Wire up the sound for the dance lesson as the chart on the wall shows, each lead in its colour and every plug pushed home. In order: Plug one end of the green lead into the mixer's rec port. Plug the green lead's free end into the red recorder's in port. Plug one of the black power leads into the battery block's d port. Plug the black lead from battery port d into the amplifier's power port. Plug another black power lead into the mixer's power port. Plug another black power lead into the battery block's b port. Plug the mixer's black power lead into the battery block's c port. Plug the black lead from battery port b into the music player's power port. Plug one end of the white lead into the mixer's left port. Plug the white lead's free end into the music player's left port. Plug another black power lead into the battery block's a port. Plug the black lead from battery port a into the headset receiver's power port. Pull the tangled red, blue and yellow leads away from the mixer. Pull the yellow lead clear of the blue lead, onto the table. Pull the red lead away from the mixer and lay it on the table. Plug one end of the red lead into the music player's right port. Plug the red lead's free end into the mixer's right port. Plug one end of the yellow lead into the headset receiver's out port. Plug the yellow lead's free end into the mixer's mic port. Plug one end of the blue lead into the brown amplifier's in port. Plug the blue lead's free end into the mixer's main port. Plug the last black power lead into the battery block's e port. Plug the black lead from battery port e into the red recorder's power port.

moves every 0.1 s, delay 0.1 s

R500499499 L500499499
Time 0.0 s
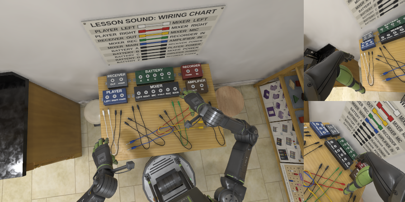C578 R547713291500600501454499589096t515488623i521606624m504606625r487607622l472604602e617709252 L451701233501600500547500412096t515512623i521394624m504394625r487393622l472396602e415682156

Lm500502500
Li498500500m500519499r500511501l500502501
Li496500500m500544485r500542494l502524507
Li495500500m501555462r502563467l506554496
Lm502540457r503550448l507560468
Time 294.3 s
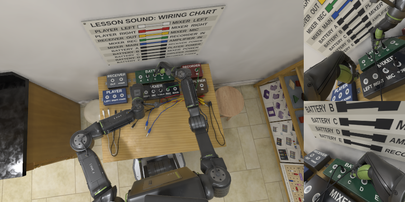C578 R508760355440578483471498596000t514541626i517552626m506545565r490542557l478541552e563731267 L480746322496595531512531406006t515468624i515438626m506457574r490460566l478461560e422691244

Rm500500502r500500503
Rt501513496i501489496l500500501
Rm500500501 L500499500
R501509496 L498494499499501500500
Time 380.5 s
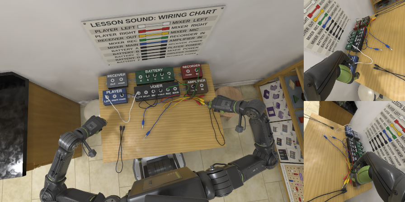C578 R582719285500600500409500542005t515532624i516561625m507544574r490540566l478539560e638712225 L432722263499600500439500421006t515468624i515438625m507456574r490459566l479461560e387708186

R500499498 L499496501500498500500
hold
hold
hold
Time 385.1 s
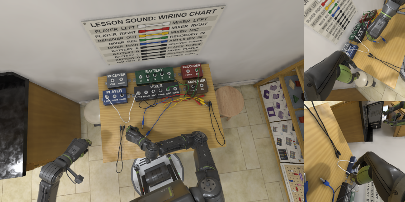C578 R470753262498574567400498500005t515532624i516561625m507544574r490540566l478539560e563744243 L417719236500600500454500411006t515468624i515438625m507456574r490459566l479461560e383707154

R461527490509496501500
R472524493506497501500
R481521495504498501500
R489518497503499501500
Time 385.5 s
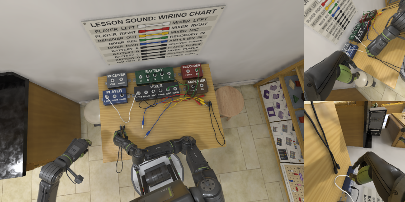C578 R452763258493564577400497494005t515532624i516561625m507544574r490540566l478539560e551748237 L417719236500600500454500411006t515468624i515438625m507456574r490459566l479461560e383707154

R494516498
R499511499
R501504500500499500500
hold
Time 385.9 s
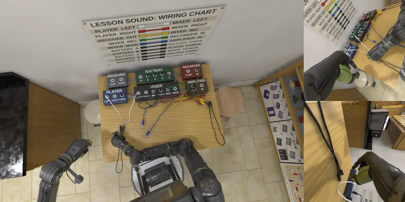C578 R448770257492562578400496493005t515532624i516561625m507544574r490540566l478539560e549750234 L417719236500600500454500411006t515468624i515438625m507456574r490459566l479461560e383707154

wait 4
R502499500
hold
R502499500
hold
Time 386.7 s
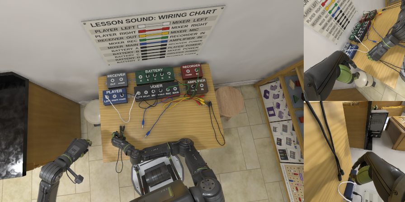C578 R448770257492562578400497492005t515532624i516561625m507544574r490540566l478539560e549750234 L417719236500600500454500411006t515468624i515438625m507456574r490459566l479461560e383707154

hold
R501500500
R501502500
R500504499
R500504499
R500504499500501500500
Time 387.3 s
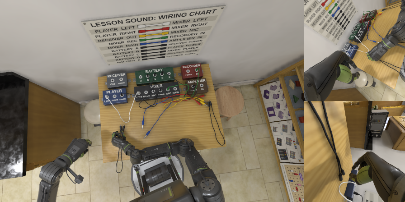C578 R448771257492562578400497492005t515532624i516561625m507544574r490540566l478539560e549750234 L417719236500600500454500411006t515468624i515438625m507456574r490459566l479461560e383707154

R501505500
R501505500
R501504499
R501504499
